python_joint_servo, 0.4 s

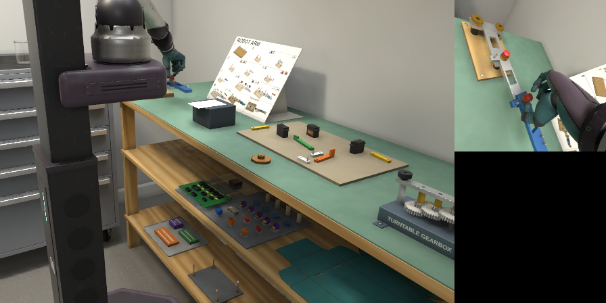R joints -73 65 -29 72 21 13 7, 465 543 954, 9 -7 -99, 76 65 3, 17, tips 17 25 107, 17 69 108, 7 44 69, -10 40 60, -22 39 55. Torso joints 818. Base. Camera -303 -1023 1301, 52 78 -36, 84 -55 4
arm.servo_j([-1.278, 1.138, -0.504, 1.257, 0.364, 0.220, 0.114])
arm.gripper.move(0.017)
arm.move_thumb(0.017, 0.025, 0.107)
arm.move_index(0.017, 0.069, 0.108)
arm.move_middle(0.007, 0.044, 0.069)
arm.move_ring(-0.010, 0.040, 0.060)
arm.move_little(-0.022, 0.039, 0.055)
torso.move(0.818)
base.move(0.000, 0.000, 0.000)

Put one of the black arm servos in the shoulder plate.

arm.servo_j([-1.271, 1.119, -0.495, 1.259, 0.362, 0.232, 0.106])
arm.gripper.move(0.015)
arm.move_thumb(0.017, 0.026, 0.107)
arm.move_index(0.017, 0.068, 0.108)
arm.move_middle(0.007, 0.043, 0.073)
arm.move_ring(-0.010, 0.041, 0.063)
arm.move_little(-0.021, 0.039, 0.057)
